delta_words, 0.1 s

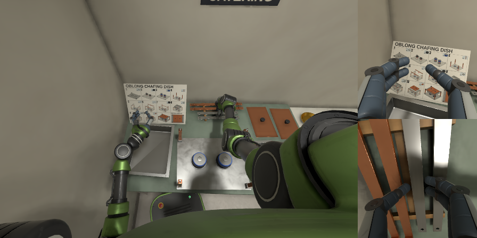R 303 902 629, -1 100 1, 2 1 -100, 28, tips 0 -22 145, 12 22 146, -12 22 146. L -200 639 435, -10 11 99, 99 0 10, 31, tips 0 24 145, 12 -23 146, -12 -24 146. Base. Camera 931, 0 85 53, 100 0 0

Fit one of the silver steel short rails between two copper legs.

R down 5 near 1 tipaway 0 open 5t500496501i500502501m500502501 L right 0 tipaway 0 open 1t500500500i500499500m500500500 B500500500
